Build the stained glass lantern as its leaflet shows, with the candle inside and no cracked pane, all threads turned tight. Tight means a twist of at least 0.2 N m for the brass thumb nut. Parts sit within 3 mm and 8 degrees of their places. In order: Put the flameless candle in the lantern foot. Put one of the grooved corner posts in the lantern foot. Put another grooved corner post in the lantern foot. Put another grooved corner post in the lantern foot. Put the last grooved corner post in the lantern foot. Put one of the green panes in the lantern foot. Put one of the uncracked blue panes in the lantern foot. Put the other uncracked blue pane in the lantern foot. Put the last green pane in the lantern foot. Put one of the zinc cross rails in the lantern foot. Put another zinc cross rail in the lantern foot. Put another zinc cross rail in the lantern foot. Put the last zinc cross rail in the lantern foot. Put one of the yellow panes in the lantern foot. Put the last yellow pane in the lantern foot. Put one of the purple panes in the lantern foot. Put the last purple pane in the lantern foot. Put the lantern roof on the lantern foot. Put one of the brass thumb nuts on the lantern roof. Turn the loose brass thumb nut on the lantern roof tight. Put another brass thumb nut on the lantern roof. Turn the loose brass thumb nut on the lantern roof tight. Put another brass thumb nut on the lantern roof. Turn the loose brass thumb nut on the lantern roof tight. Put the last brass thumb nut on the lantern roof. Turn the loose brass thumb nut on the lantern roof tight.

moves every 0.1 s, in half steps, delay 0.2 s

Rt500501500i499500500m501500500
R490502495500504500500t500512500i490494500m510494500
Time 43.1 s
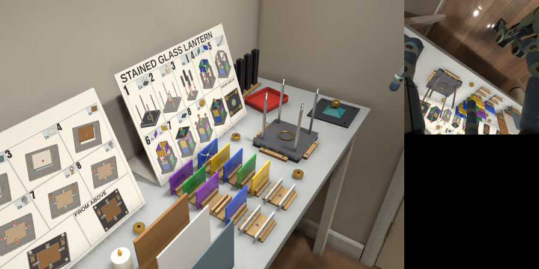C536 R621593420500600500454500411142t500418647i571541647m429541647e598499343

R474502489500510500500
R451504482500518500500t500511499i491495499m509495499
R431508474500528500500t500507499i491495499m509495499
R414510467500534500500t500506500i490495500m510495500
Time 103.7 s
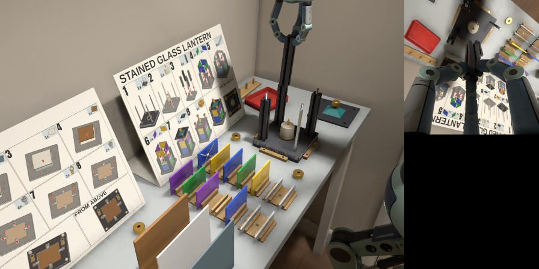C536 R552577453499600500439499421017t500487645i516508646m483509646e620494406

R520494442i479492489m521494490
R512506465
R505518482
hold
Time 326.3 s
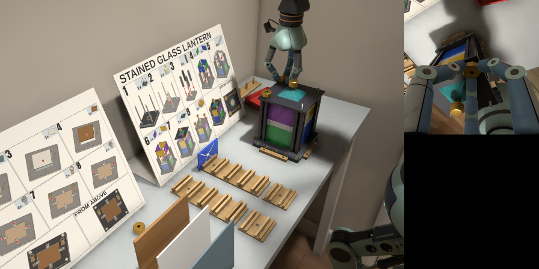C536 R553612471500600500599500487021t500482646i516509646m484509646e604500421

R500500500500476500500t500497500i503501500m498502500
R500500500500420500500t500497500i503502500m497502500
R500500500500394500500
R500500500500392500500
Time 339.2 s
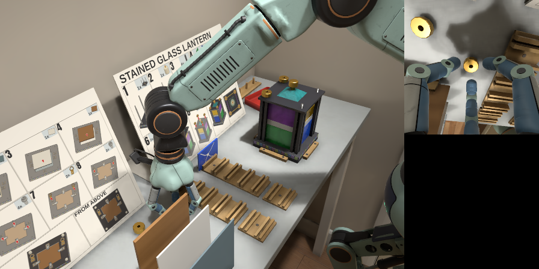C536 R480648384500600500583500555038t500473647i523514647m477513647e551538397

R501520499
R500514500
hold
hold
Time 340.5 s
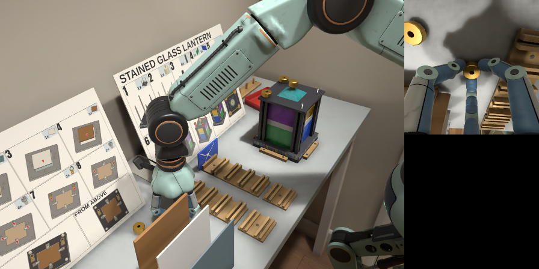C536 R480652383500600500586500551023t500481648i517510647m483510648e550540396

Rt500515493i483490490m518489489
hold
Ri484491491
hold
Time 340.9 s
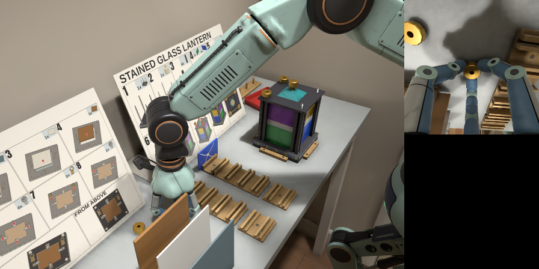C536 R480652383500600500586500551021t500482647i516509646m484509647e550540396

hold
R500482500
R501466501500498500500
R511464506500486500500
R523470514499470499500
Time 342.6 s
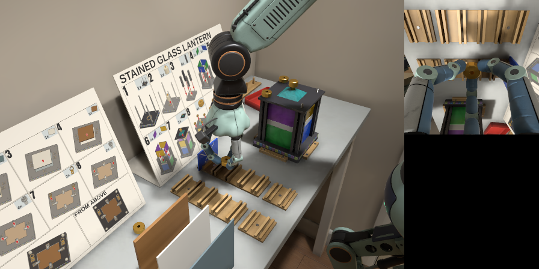C536 R511628404499600500454500589021t500482646i516509646m484509647e578510408

R560464540500414497500
R557464540500414497500
R559464541501412499500
R560464540501412499500m516489491
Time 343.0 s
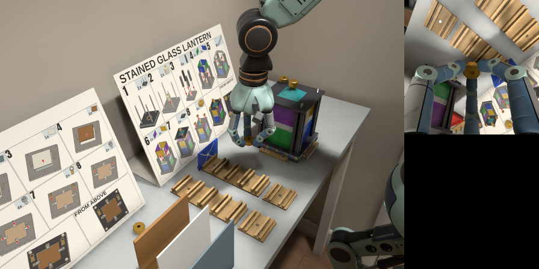C536 R524620413499600500409500542021t500482646i516509646m484509647e591503410

R562462539500412497500
R562462541500412497500
R559464541501414499500
R559464544501414499500
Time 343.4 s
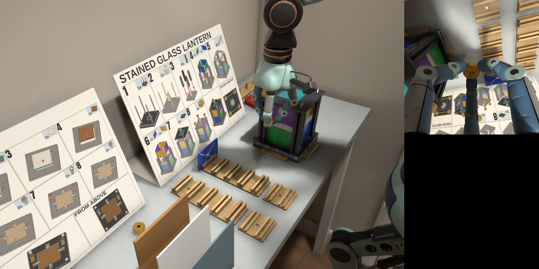C536 R537612421499600500403499476021t500482646i516509646m484509647e606497410

R563464551501414499500
R564464558500414497500
R562462565500412497500
R562466568501414499500
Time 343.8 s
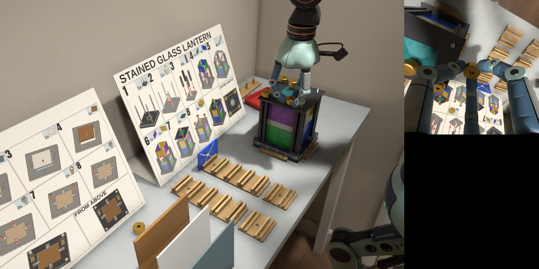C536 R551605431499600500437499422021t500482646i516509646m484509647e619494407

R559474568501420499500
R553486562501430499500
R539512549501448499500
R527536533501464499500
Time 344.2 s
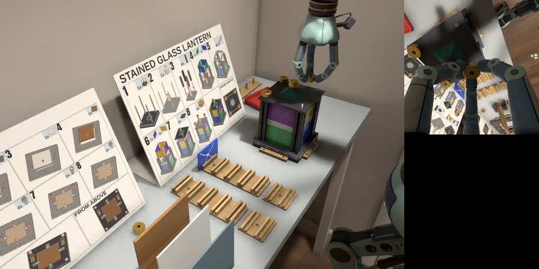C536 R563598444499600499489499401021t500482646i516509646m484509647e626493401

R513542518501480499500
R504536507
R501522501
hold
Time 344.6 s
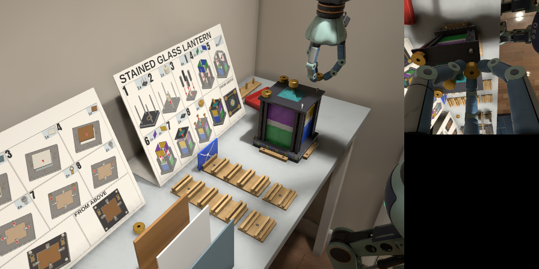C536 R571603453499600499526499403021t500482646i516509646m484509647e623494402

hold
hold
R505506506
R511512512
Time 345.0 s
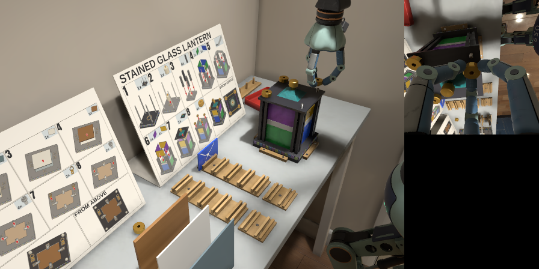C536 R571606453500600500526500403021t500482646i516509646m484509647e621494403

R509514510
R507516507
R504516504
R501514501
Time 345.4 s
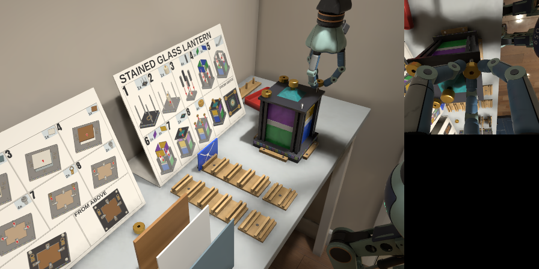C536 R572608455500600499526500403021t500482646i516509646m484509647e620494404

R500508500
hold
hold
hold
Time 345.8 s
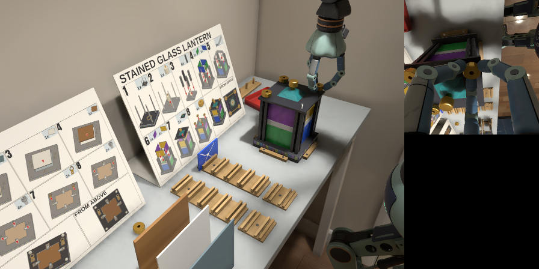C536 R573611456500600500526500403021t500482647i516509646m484509647e619494406

hold
R500498500501546499500i484490491m518489489
R500498500501594499500
R500498500500608500500
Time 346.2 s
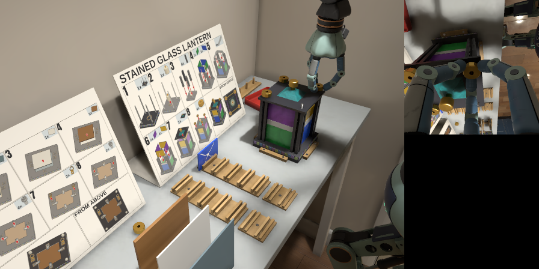C536 R573611456500600500526500403021t500482647i516509646m484509647e619494406

R501496501500608500500
R501496501500610500500
R500498500501610501500
R500498500501610501500
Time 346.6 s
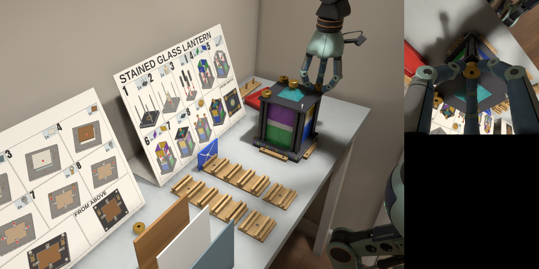C536 R573611456500600500451500413021t500482646i516509646m484510647e619494406

R500496500500610500500
R500498500500610500500
R500498500500610500500
R500496500500610500500
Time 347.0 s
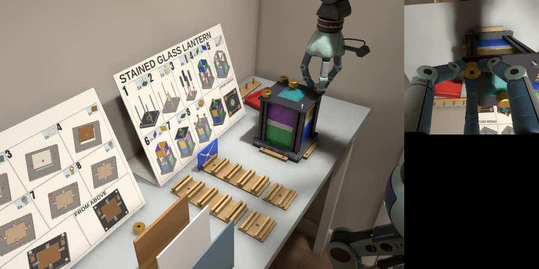C536 R573611456500600500403500477021t500482647i517509646m485510647e619494406

R500498500500610500500t500515493i482491490m517487489
R500498500501608501500
R500496500501610501500
R500496500500612500500
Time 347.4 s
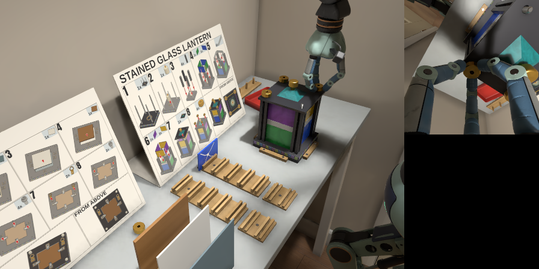C536 R573611456500600500418500557021t500482647i517508646m485509646e618494406

R500498500500612500500
R500498500501610501500
R501496501501608501500
R501496501500612500500
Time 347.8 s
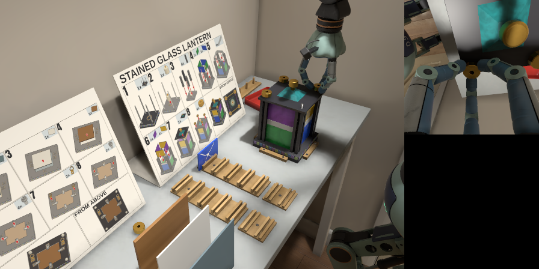C536 R573611456500600500489500599020t500482647i516509646m484509647e618494406

R500498500500612500500
R500498500501610501500
R501496501501610501500
R501498501500612500500
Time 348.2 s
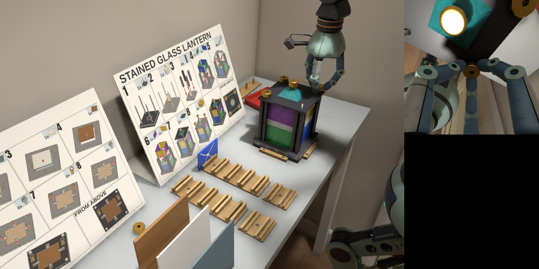C536 R573611456500600500566500575021t500482647i516509646m484509647e619494406

R500498500500610500500
R500496500500610500500
R501498501500602500500t500511495i487493494m513491493
R501498501500578500500t500504498i496498498m505497498
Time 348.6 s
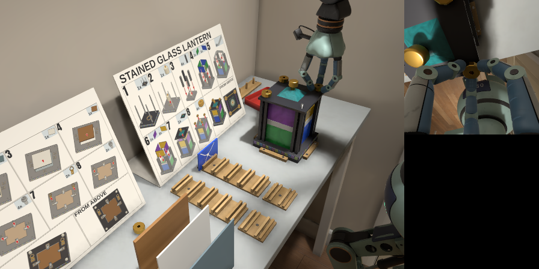C536 R573611456500600500600500501020t500482647i516509646m484509647e619494406

R500498500500538500500t500499500i501500500m499500500
R500498500500472500500t500497500i503501500m498501500
R500498500500414500500t500495500i504502500m496502500
R500500500500390500500t500495500i505503500m496503499
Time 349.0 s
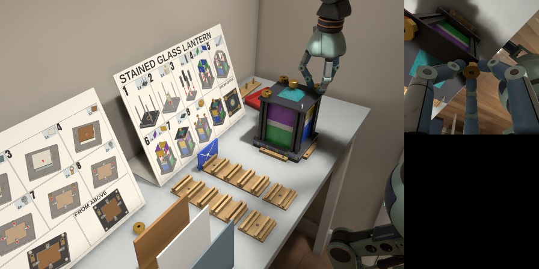C536 R573611456499600500585500447023t500481647i517509647m483509647e619494406

R500500500500386500500i503502500
R500500500500384500500m499502500
R500500500500384500500
R500500500500386500500t500500499
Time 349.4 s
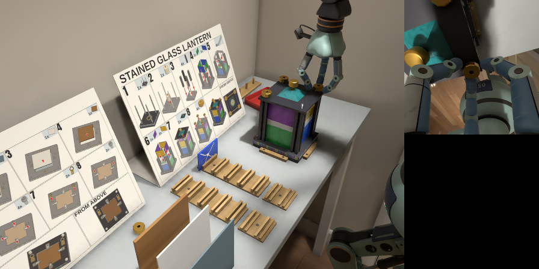C536 R573611456499600500598501518033t500475647i521512647m479512647e619494406

R500500500500384500500
R500500500500384500500
R500500500500386500500
R500500500500386500500
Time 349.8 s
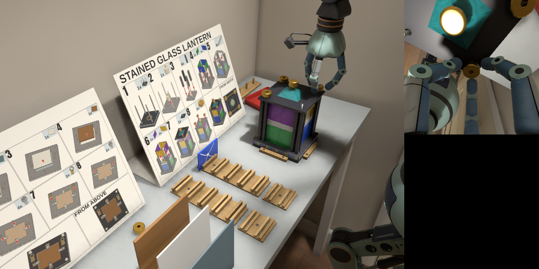C536 R573611456500600500548500588034t500475646i521512647m479513647e619494406

R500500500500388500500
R500500500500384500500
R500500500500386500500
R500500500501386499500
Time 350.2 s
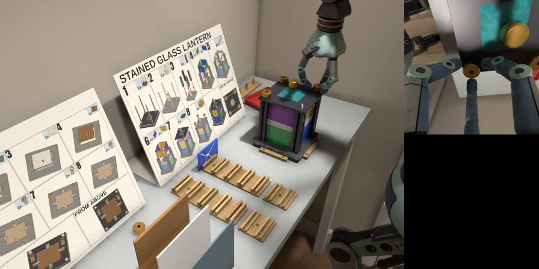C536 R573611456499600500464500593034t500475646i521512647m479513647e619494406

R500500500501386499500
R500500500499386499500
R500500500499386499500
R500500500500386500500
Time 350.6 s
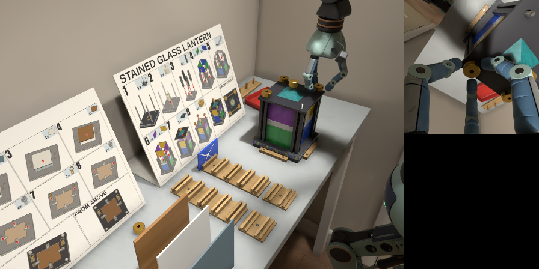C536 R573611456500600500405500532034t500475646i521512647m479513647e619494406

R500500500500386500500
R500500500500386500500
R500500500500384500500
R500500500500384500500
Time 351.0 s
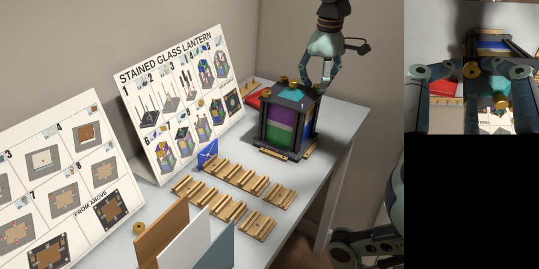C536 R573611456500600500414500449034t500475646i521512647m479513647e619494406

R500500500500388500500
R500500500500384500500
R500500500500392500500t500504500i496498500m505497499
R500500500500420500500
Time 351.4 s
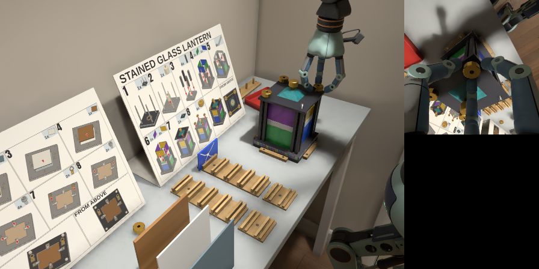C536 R573611456500600500484500401034t500475646i521512647m479513647e619494406

R500500500500454500500i496498500m505497500
R500500500500478500500t500504500i496498500m504497500
Rt500504500i496498500m499500500
Ri499500500
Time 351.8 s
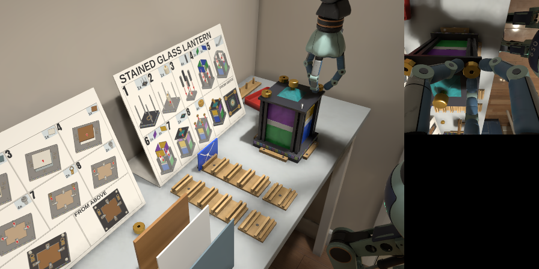C536 R573611456500600500544500410026t500479646i518510647m482510646e619494406

Rt500502499i495497498m506497498
R500500500500510500500t500506496i490494494m513493494
R500500500500550500500t500507496i489493494
R501500501500590500500t500509496i487493493m513492494
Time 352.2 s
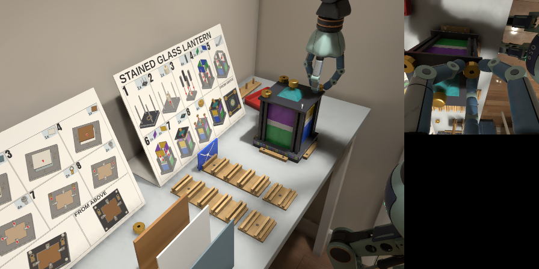C536 R573611456500600500545500411023t500481646i517510647m483510647e619494406

R501500501500610500500m513492493
R501500501500614500500t500510496i485492492m515490492
R501500501500616500500t500511495i483491491m516489491
R500500500501614499500t500512495i483490490m517489490
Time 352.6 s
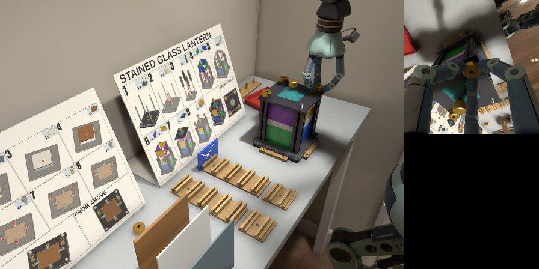C536 R573611456500600500480500402021t500481646i516509646m484510646e619494406

R500498500501614499500
R501498501500614500500
R501500501500616500500
R501500501500614500500
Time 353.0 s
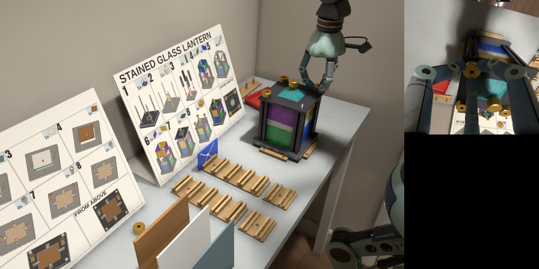C536 R573611456500600500412500453021t500482646i516509646m485510646e619494406

R500500500500614500500
R500500500500614500500
R501498501500614500500
R501500501501614501500
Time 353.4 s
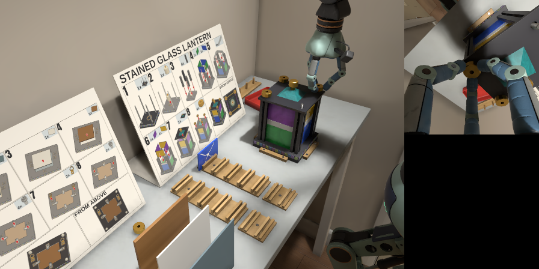C536 R573611456500600500407500538021t500482646i516508646m485510646e619494406

R500500500501616501500
R500498500500616500500
R500500500500614500500t500512494i482492490m515488491
R500500500500614500500
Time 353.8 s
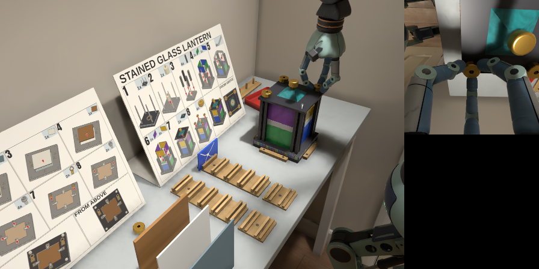C536 R573611456500600500469500595021t500481646i517508646m485509646e619494406

R500498500501614501500
R500500500501612501500
R500500500500614500500
R500500500500618500500
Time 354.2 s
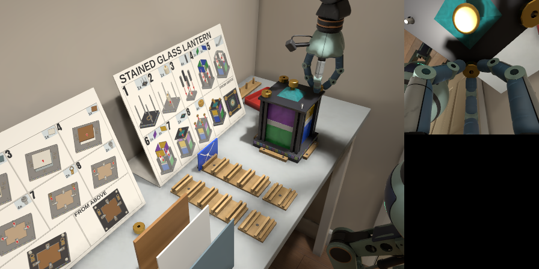C536 R573611456500600500552500585021t500481646i516509646m484508646e619494406

R500500500500614500500
R500498500500616500500
R500500500500614500500i484491491m517490490
R500500500500608500500t500510496i488493494m513492494
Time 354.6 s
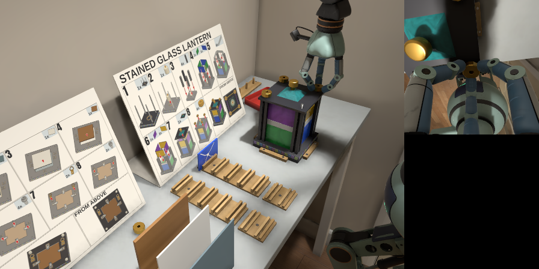C536 R573611456500600500599500514021t500481646i516509646m484508646e619494406

R500498500501580499500t500503499i496498498m505497498
R500500500501540499500t500499500i501501500m499500500
R501500501500472500500t500497500i503502500m497501500
R501500501500414500500t500496500m497501500
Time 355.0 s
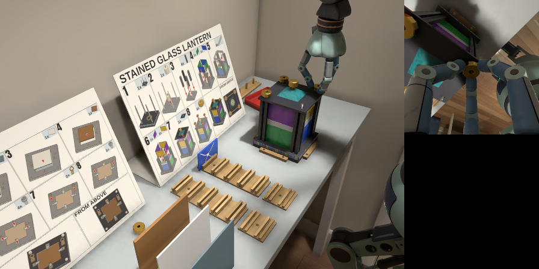C536 R573611456500600500586500449022t500481646i516509646m484509647e619494406

R500500500500388500500i502501500
R500500500500386500500
R500500500500386500500i502501500m498502500
R500500500500386500500
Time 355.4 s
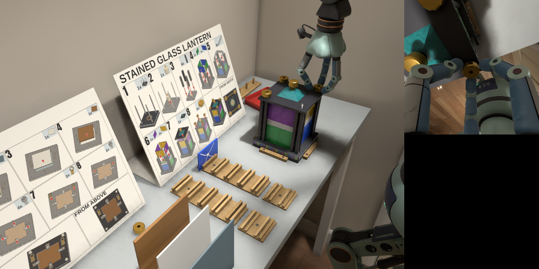C536 R573611456500600500600500508029t500477646i519511646m480510647e619494406

R500500500500386500500t500499500
R500500500500384500500i501501500
R500500500499384499500
R500500500499386499500
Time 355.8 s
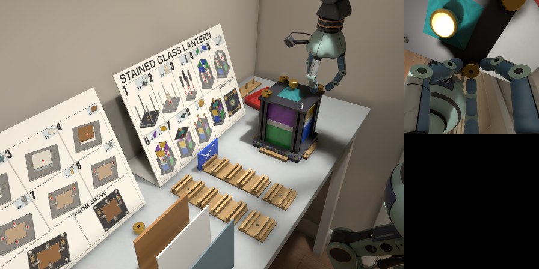C536 R573611456500600500558500582032t500476646i520511646m479512647e619494406

R500500500500384500500
R500500500500384500500
R500500500500386500500
R500500500500384500500
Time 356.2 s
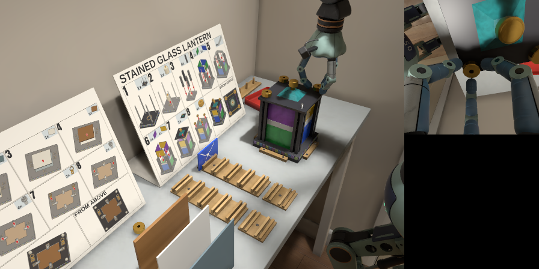C536 R573611456500600500475500597033t500476646i521512646m479512647e619494406

R500500500499386499500
R500500500499386499500
R500500500500384500500
R500500500500384500500
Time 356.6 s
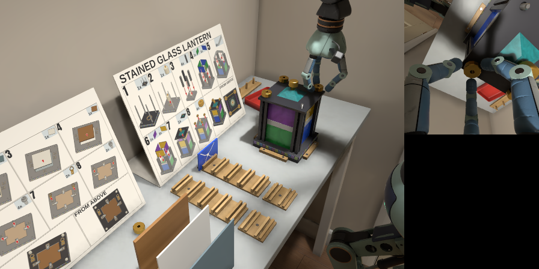C536 R573611456500600500410500543033t500476646i521512646m479512647e619494406

R500500500500384500500
R500500500500386500500
R500500500500386500500
R500500500500386500500
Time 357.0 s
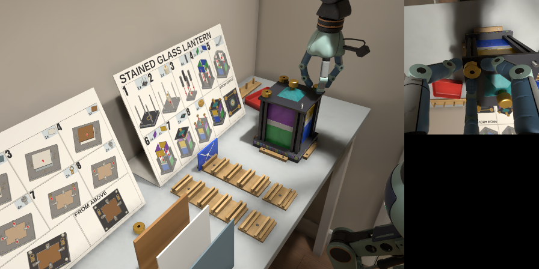C536 R573611456500600500409500458033t500476646i521512646m479512647e619494406

R500500500500386500500
R500500500500386500500
R500500500500384500500
R500500500500390500500t500504500i497498500m505497499
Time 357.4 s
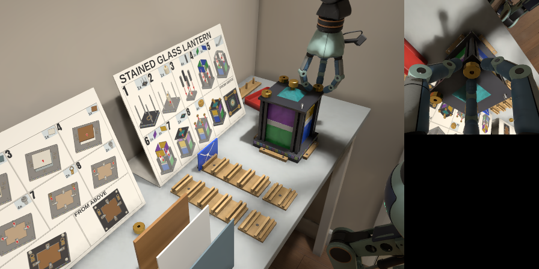C536 R573611456500600500473500404033t500476646i521512646m479512647e619494406

R500500500500422500500
R500500500500454500500t500504501m505498500
R500500500500478500500t500504500i496498500m500501500
Rt500505500
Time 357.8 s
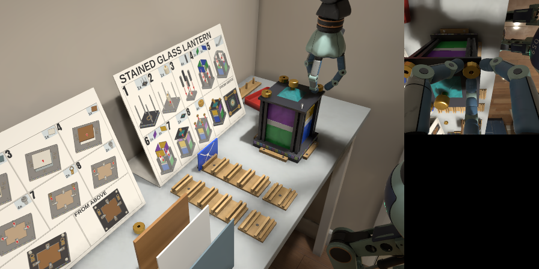C536 R573611456500600499541500409027t500479646i519511646m482510646e618494406

Rt500501500i497498501
Rt500503499i498499499m504498499
R500500500500508500500t500508496i491495495m511493495
R500500500500548500500t500511495i488493493m514492494
R500500500500592500500
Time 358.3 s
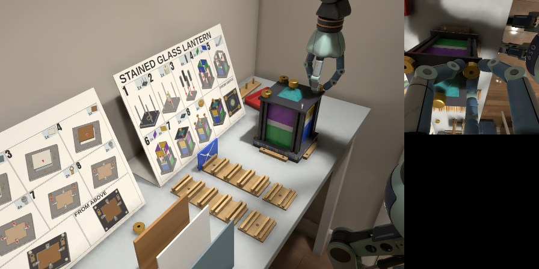C536 R573611456500600499546500411024t500480647i517510647m481511647e618494406

R500500500500612500500t500511495i488493494m512492494
R500500500501616499500t500512494i486492492m514491492
R500500500501614499500t500513494i484491491m515490492
R500500500500614500500t500514494m516489491
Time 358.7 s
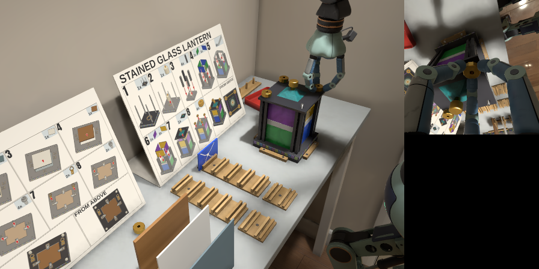C536 R573611456500600499490499401021t500482646i516509646m484510646e618494406

R500500500500616500500i483491490
R500500500500616500500
R499500501500616500500
R499500501500616500500
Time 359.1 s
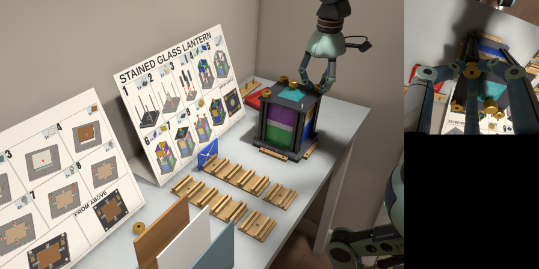C536 R573611456500600500418500443021t500482646i516509646m484510646e618494406

R499500501500614500500
R500500500501612501500
R500500500501614501500
R499500501500616500500
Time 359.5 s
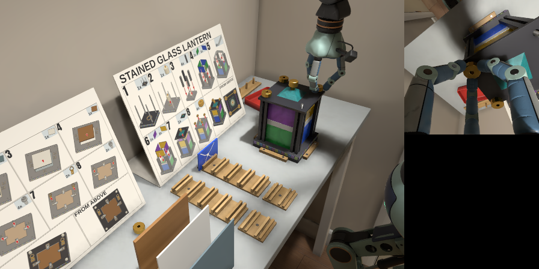C536 R573611456500600500404500528021t500482647i516509646m484510646e618494406

R500500503500616500500
R501500501500614500500
R501500501500616500500
R501500501500614500500
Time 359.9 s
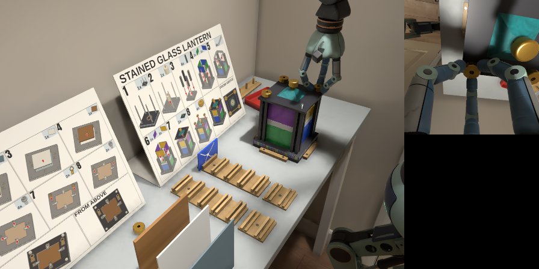C536 R573611456500600500458500591021t500482647i516508646m484510646e618494406

R500500500501612501500
R500500500501614501500
R501500501500614500500
R501500501500614500500
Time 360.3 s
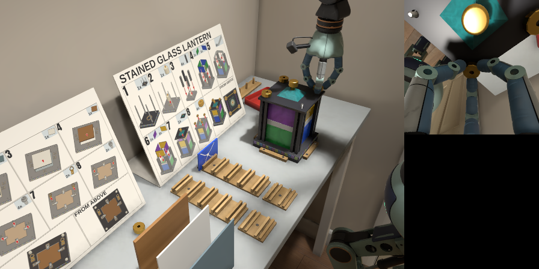C536 R573611456500600500543500590021t500482647i516508646m484510646e618494406

R500500500500616500500
R500500500500616500500
R500500500501614499500
R500500500501610499500t500511495i488493494m511492494
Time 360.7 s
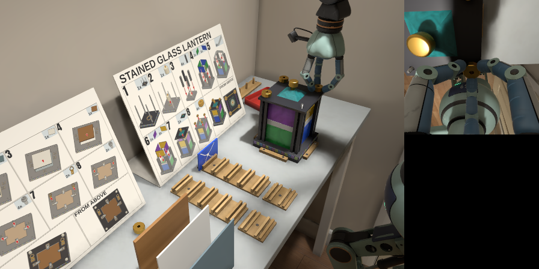C536 R573611456499600500597501524021t500482647i516509646m484510646e618494406

R500500500500580500500t500504498i496498498m504497498
R500500500500538500500t500499500i501500500m499500500
R500500500500472500500t500497500i503501500m497501500
R500500500500414500500t500495500i504502500m496502500
